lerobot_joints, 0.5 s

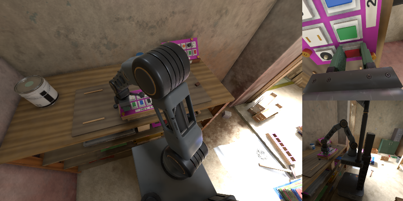R joints -26 22 117 1 41 116, 416 175 80, -1 0 -100, -100 1 1, 36. Torso joints 510. Base. Camera 10 145 677, 55 -17 -82, -30 -96 0
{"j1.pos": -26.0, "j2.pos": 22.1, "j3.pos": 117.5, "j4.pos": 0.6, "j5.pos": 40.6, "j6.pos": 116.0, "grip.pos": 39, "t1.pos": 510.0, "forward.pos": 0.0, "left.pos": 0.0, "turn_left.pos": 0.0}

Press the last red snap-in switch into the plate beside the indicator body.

{"j1.pos": -26.1, "j2.pos": 21.8, "j3.pos": 117.5, "j4.pos": 0.1, "j5.pos": 40.6, "j6.pos": 116.5, "grip.pos": 54, "t1.pos": 510.5, "forward.pos": -0.1, "left.pos": 0.0, "turn_left.pos": 0.0}
